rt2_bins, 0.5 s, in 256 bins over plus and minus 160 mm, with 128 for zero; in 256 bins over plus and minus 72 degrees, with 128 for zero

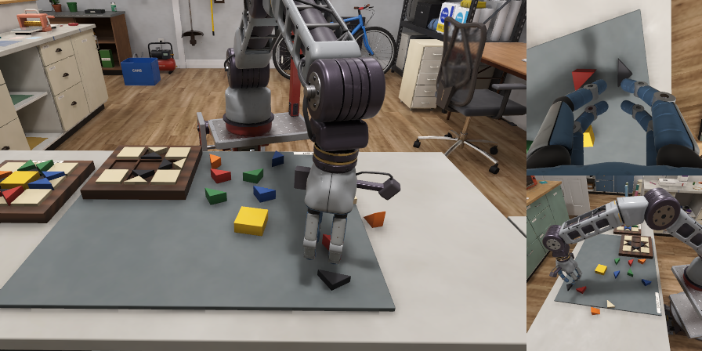R 1023 -40 69, 0 -1 -100, 87 -50 0, 19, tips 18 -18 147, 18 17 146, -18 18 146, -18 -18 146. Camera 1404 -242 443, -83 22 -50, 26 97 0

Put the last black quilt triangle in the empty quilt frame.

0 143 136 123 128 128 127 216 128 128 128 128 128 128 128 128 128 128 128 128
